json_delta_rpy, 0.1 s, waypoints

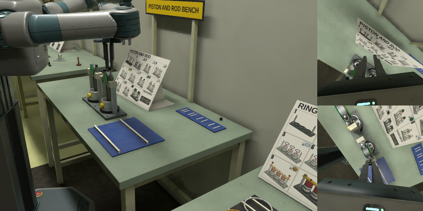R 416 72 266, 0 0 -100, 99 -17 0, 12. L 499 384 326, 0 -1 -100, 96 -29 0, 26. Base. Camera 515 -1264 604, 10 92 -38, 99 -10 1

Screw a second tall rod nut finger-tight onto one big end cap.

{"right": {"position": {"x": 0.6, "y": 6.5, "z": -8.8}, "rotation": {"roll": -0.1, "pitch": -0.1, "yaw": -0.5}, "grip": 0.00}, "left": {"position": {"x": -0.3, "y": -0.1, "z": 0.2}, "rotation": {"roll": 0.0, "pitch": 0.0, "yaw": -0.1}}, "base": {"forward": 0.1, "left": -0.1, "turn_left": -0.1}}
